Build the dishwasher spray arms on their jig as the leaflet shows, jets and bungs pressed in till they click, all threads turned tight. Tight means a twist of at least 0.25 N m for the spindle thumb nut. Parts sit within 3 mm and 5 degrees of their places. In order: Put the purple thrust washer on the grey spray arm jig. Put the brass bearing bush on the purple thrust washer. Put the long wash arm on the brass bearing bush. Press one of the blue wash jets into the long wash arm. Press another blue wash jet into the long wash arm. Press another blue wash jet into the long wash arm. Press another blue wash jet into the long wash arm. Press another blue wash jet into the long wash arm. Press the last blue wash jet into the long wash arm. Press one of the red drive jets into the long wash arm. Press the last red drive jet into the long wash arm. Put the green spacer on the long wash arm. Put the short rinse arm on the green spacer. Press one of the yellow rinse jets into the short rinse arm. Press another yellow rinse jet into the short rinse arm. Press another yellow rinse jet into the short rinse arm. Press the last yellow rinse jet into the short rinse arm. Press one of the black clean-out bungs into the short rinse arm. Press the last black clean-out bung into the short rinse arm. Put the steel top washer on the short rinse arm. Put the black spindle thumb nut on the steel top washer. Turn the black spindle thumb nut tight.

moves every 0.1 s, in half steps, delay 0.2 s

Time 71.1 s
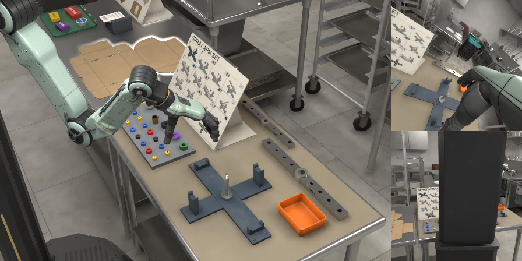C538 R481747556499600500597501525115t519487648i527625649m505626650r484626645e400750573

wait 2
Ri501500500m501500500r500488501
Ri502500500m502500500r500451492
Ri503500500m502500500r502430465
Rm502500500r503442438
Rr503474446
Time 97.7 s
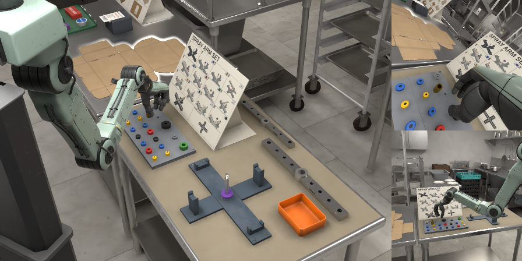C538 R444798659500600500551500586029t519532648i531580650m508581649r487548579e409755550

R499528503
R500528500
R501524497t500501500i500498500m500499500
R500518500t500504500i500495500m500496500
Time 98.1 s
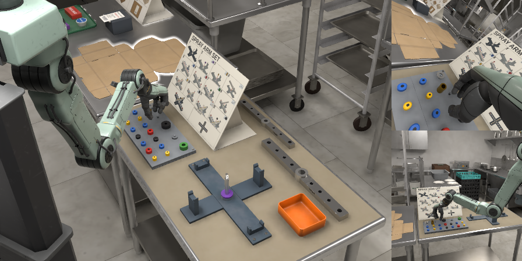C538 R443803661500600500551500586029t519532648i531580650m508581649r487548579e409755550

R500512500i500495500
R500506500t500504500i500495500m500496500
Rt500503500i500495500m500496500
Rt500503500i500495500m500496500
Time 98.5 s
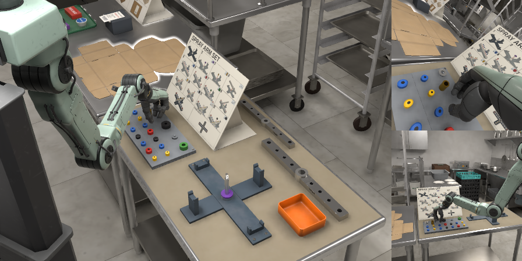C538 R443807661500600500551500586021t520536648i531575650m508577649r487548579e409755549

Rt500503500i500494500m500496500
Rt500504500i500494500m500496500
Rt500504500i500494500m500496500
Rt500504500i500494499m500495500
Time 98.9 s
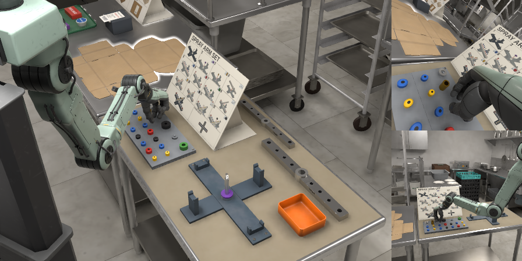C538 R443807660500600500551500586012t520540648i531568650m508572650r487548579e409755549

Rt500504500m500495500
Rt500504500i500498500m500495500
Rt499504500m500495500
Rt499504500
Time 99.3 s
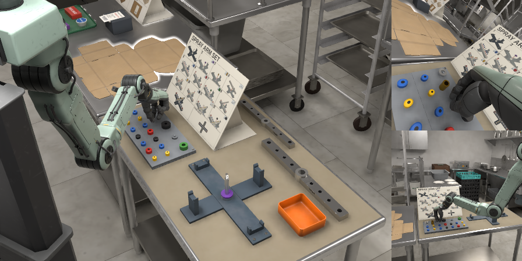C538 R443807660500600500551500586000t520544648i531562650m508566650r487548579e409755549

Rt500504500
Rt501503499i499498499m500498499
Rt501510497i498495498m499495498r500501497
Rt501513495i498493497m499493497r500500496
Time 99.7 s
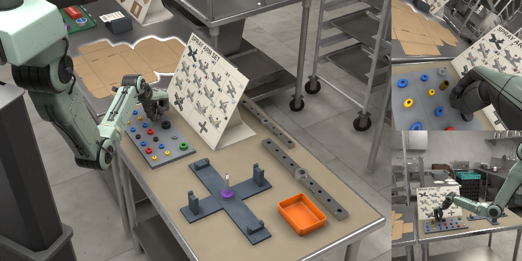C538 R443807660500600500551500586000t519549649i531562650m508562650r487548579e409755549

Rt501507497i499499499m500499498r500500498
R500498500t501493500i501508500m500510500r500500501
Rt500483501i502517501m500513501r500500503
R500496500t500482501i501514501m500517501r500500503
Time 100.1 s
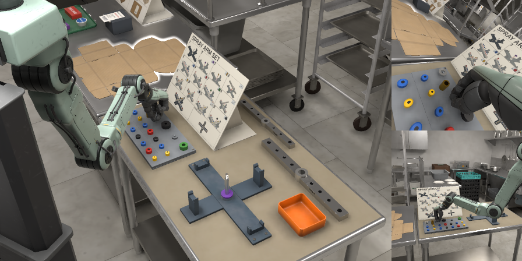C538 R443807660500600500551500586000t520550647i530563649m508563649r487548577e409755549

R500486500i500511501
R502472499i499505500
R504458494
R506450489
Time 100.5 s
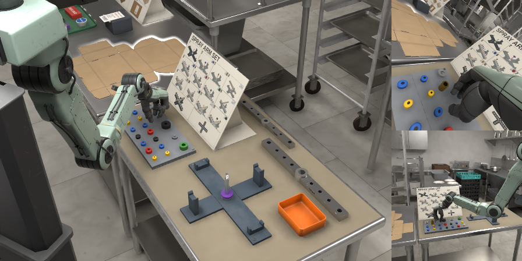C538 R443804660500600500551500586028t520532648i531579651m508580650r487548580e409755549

R507462486
R505484487
R502496490
hold
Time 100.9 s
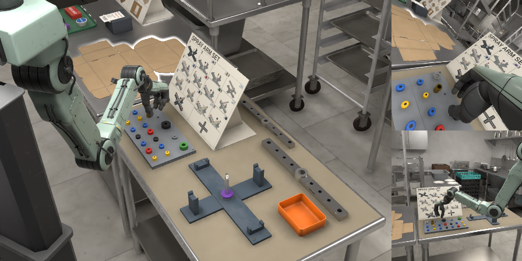C538 R445796658500600500551500586029t520532648i531580650m508580650r487548580e409756548

hold
hold
hold
R497500508
R492498517
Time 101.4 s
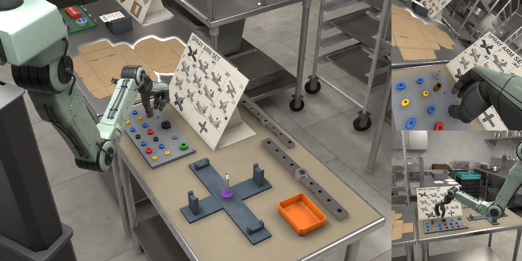C538 R445796657500600500551500586029t520532648i531580650m508580650r487548580e409756548

R482496528
R476496538
R478498537
R481502531
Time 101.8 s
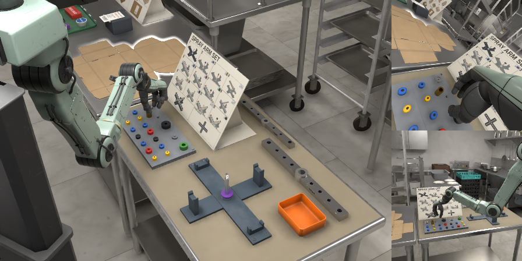C538 R441795664500600500551500586029t520532648i531580650m508580650r487548580e409754553

R486504522
R493504512
hold
hold
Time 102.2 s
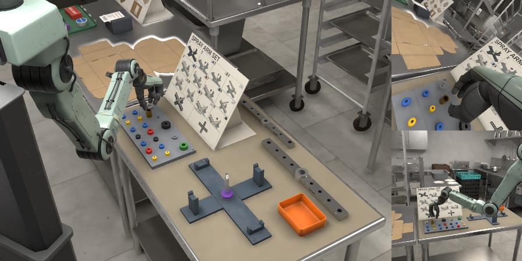C538 R438796668500600500551501586029t520532648i531580650m508580650r487548580e408752557

hold
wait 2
R495506509
R492512517
R492516517
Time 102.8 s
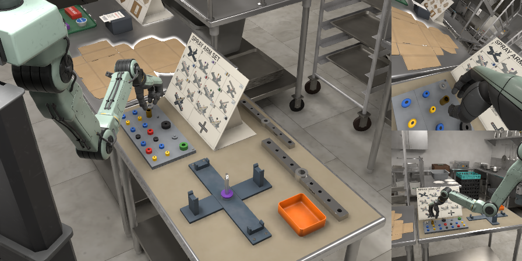C538 R438796669500600500551500586029t520532648i531580650m508580650r487548580e408752557

R493520512500498500500
R496524506
R500528500
R502528499
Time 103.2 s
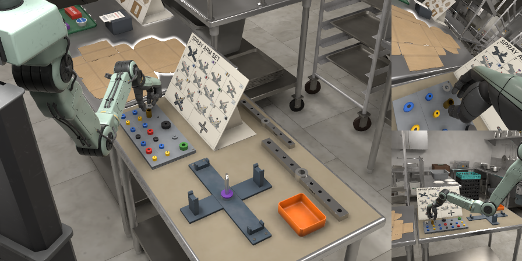C538 R436801672500600500550501586029t520532648i531580650m508580650r487548580e408751559

R500524500t500501500i500497499m500499500
R500518500t500504500i500494499m500496500
R499512498i500495500
R500506500t500504500i500496500m500495500
